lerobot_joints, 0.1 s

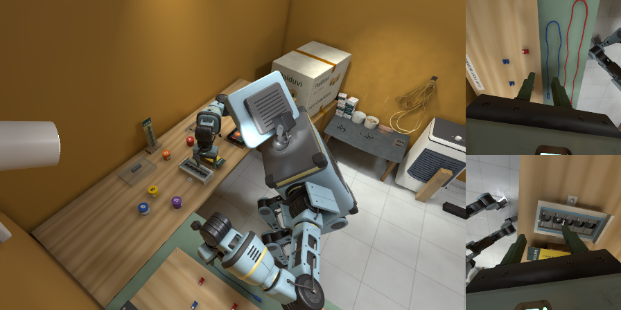R joints 135 25 -82 102 -79 99 2, 486 -70 893, 0 1 -100, 97 -23 0, 72. L joints 153 75 -89 109 -74 113 -15, 431 421 962, 1 0 -100, -79 -61 0, 34. Torso joints 254. Base. Camera 412 768 1827, -5 -70 -72, -100 4 3
{"right_j1.pos": 135.3, "right_j2.pos": 24.6, "right_j3.pos": -81.9, "right_j4.pos": 102.4, "right_j5.pos": -79.3, "right_j6.pos": 98.9, "right_j7.pos": 2.3, "right_grip.pos": 65, "left_j1.pos": 152.9, "left_j2.pos": 75.4, "left_j3.pos": -88.6, "left_j4.pos": 109.1, "left_j5.pos": -74.0, "left_j6.pos": 112.9, "left_j7.pos": -15.3, "left_grip.pos": 31, "t1.pos": 254.2, "forward.pos": 0.0, "left.pos": 0.0, "turn_left.pos": 0.0}

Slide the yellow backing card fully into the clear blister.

{"right_j1.pos": 135.0, "right_j2.pos": 27.6, "right_j3.pos": -79.2, "right_j4.pos": 107.3, "right_j5.pos": -78.2, "right_j6.pos": 101.2, "right_j7.pos": -14.8, "right_grip.pos": 65, "left_j1.pos": 152.9, "left_j2.pos": 75.4, "left_j3.pos": -88.6, "left_j4.pos": 109.1, "left_j5.pos": -74.0, "left_j6.pos": 112.9, "left_j7.pos": -15.2, "left_grip.pos": 31, "t1.pos": 254.2, "forward.pos": 0.1, "left.pos": -0.1, "turn_left.pos": 0.0}
